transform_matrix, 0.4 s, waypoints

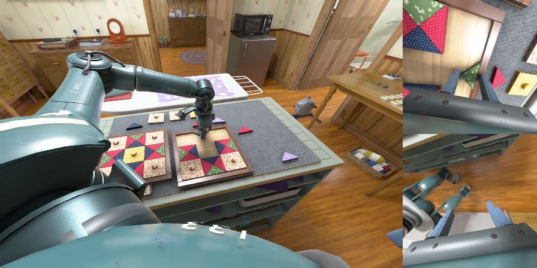R 374 -184 175, -19 13 -97, 81 -55 -23, 75. L 471 350 35, 9 12 -99, 62 77 15, 44. Base. Head 38 43. Camera 94 52 469, 57 46 -68, 62 -78 0
right matrix: 0.563 0.805 -0.186 0.374 0.827 -0.547 0.132 -0.184 0.004 -0.228 -0.974 0.175; gripper: 0.075
left matrix: -0.780 0.620 0.089 0.471 0.626 0.771 0.117 0.350 0.004 0.147 -0.989 0.035; gripper: 0.044
base: 0.000 0.000 0.000
head: 0.671 0.750

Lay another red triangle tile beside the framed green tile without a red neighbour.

left matrix: -0.780 0.620 0.089 0.471 0.626 0.771 0.118 0.349 0.004 0.147 -0.989 0.043
